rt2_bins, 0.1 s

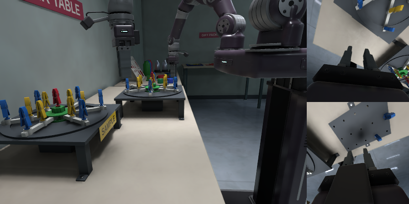R 318 -484 134, 0 1 -100, -27 -96 -1, 34. L 473 233 234, -1 0 -100, 37 -93 0, 36. Base. Camera 347 750 291, 9 -96 -27, -100 -8 -3

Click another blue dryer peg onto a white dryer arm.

0 125 112 123 127 129 138 164 128 128 128 128 128 128 156 128 128 128
